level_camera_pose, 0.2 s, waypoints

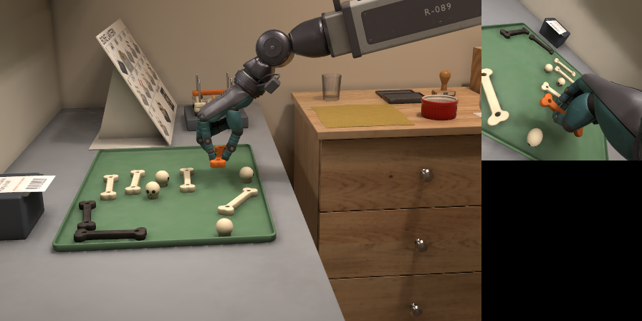R -50 369 1158, -1 100 -1, -100 -2 -7, 9, tips 16 35 122, 23 61 122, 6 58 123, -8 28 65, -17 31 57. Base. Camera 431, -1 31 95, 100 2 0
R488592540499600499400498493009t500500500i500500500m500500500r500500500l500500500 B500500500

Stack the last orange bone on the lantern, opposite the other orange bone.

R487586549498600499400498505000t500509497i500497500m500494498r500500499l501500501
